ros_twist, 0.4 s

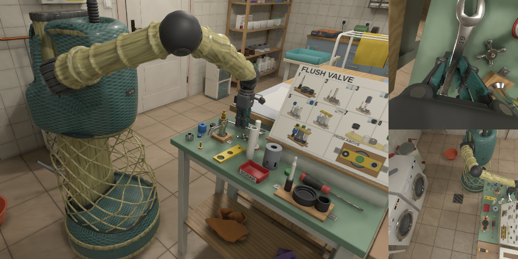R 676 190 35, -1 0 -100, -19 -98 0, 20. Camera 880 -894 587, -33 81 -48, 92 40 3

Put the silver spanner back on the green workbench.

twist: {linear: {x: 0.001, y: -0.002, z: -0.038}, angular: {x: -0.01, y: 0.00, z: 0.02}}
gripper: {position: 0.000}
